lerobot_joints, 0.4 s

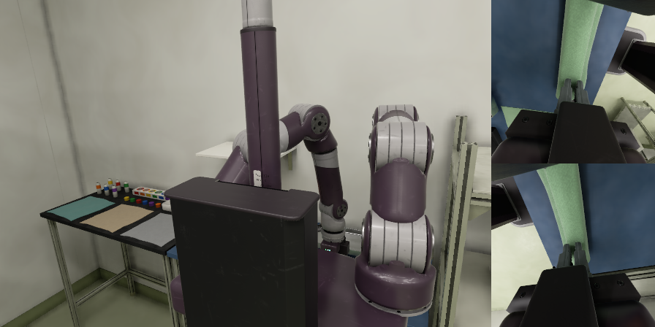R joints -10 19 54 95 1 12 -80, 362 -136 866, 1 0 -100, 100 -1 1, 10. L joints -31 42 18 108 -1 11 -58, 361 6 867, 0 0 -100, -100 0 0, 10. Torso joints 760. Base. Camera -503 -240 1480, 82 51 -27, 51 -86 -6
{"right_j1.pos": -10.0, "right_j2.pos": 18.5, "right_j3.pos": 54.4, "right_j4.pos": 94.8, "right_j5.pos": 0.8, "right_j6.pos": 11.9, "right_j7.pos": -80.5, "right_grip.pos": 11, "left_j1.pos": -31.4, "left_j2.pos": 42.2, "left_j3.pos": 18.4, "left_j4.pos": 107.9, "left_j5.pos": -0.6, "left_j6.pos": 11.5, "left_j7.pos": -58.0, "left_grip.pos": 11, "t1.pos": 760.0, "forward.pos": 0.0, "left.pos": 0.0, "turn_left.pos": 0.0}

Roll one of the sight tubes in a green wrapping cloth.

{"right_j1.pos": -9.7, "right_j2.pos": 19.3, "right_j3.pos": 53.7, "right_j4.pos": 93.7, "right_j5.pos": 0.8, "right_j6.pos": 12.9, "right_j7.pos": -80.7, "right_grip.pos": 11, "left_j1.pos": -30.7, "left_j2.pos": 42.8, "left_j3.pos": 17.8, "left_j4.pos": 106.6, "left_j5.pos": -0.4, "left_j6.pos": 12.7, "left_j7.pos": -58.8, "left_grip.pos": 11, "t1.pos": 759.8, "forward.pos": 0.1, "left.pos": -0.1, "turn_left.pos": 0.0}
